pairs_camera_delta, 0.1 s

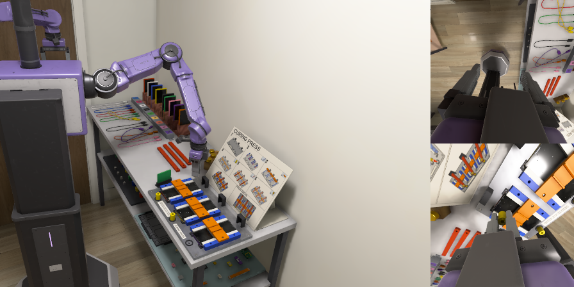R -82 123 1508, -9 87 49, -21 46 -86, 19. L -764 -379 1699, -9 87 48, 94 -8 32, 94. Base. Camera 923, 9 -87 -48

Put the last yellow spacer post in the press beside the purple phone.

R: position x=-1 y=+40 z=-72 rotation rx=-0.3 ry=+0.0 rz=-0.2 grip=-19 | L: position x=+0 y=+0 z=+0 | base forward=+0 left=+0 turn_left=+0.0
